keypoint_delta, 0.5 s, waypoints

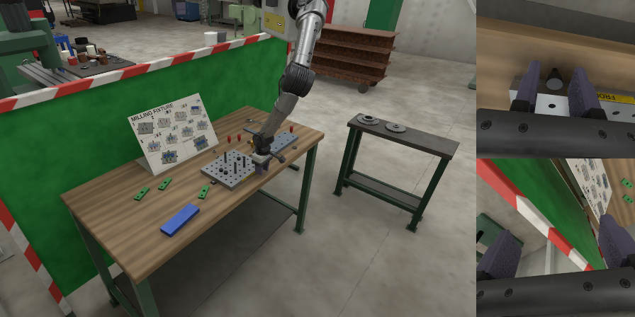R -278 187 1495, 0 100 0, 37 0 -93, 94. L 109 826 1103, 1 100 1, -67 1 -74, 35. Base. Camera 1739, 0 57 82, 100 1 0

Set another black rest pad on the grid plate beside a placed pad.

L500503500523499525476499475 B500500500
